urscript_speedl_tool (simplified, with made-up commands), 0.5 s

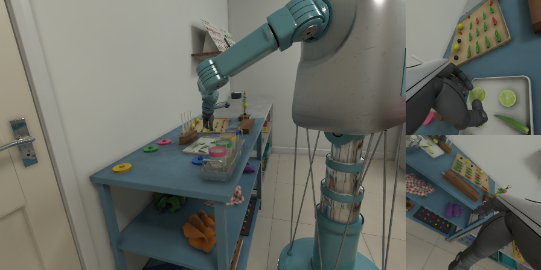R 650 126 1235, 0 100 0, -86 0 51, 96, tips 15 -12 123, 21 106 124, 4 106 125. L 11 312 1135, 0 100 -2, 31 -2 -95, 13, tips 18 -27 106, 17 -67 107, 6 -44 73. Base. Camera 378, -2 28 96, 100 7 0

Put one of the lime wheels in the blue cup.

right: speedl(in_tool([0.000, 0.000, 0.000, 0.00, 0.00, 0.00]), a=5)
right: rq_move(0)
right: set_thumb([0.000, 0.000, 0.000])
right: set_index([0.000, 0.000, 0.000])
right: set_middle([0.000, 0.000, 0.000])
left: speedl(in_tool([0.067, 0.188, -0.092, -0.01, 0.00, 0.00]), a=5)
left: rq_move(222)
left: set_thumb([0.000, 0.000, 0.000])
left: set_index([0.000, 0.000, 0.000])
left: set_middle([0.000, 0.000, 0.000])
set_base([0.000, 0.000, 0.000])
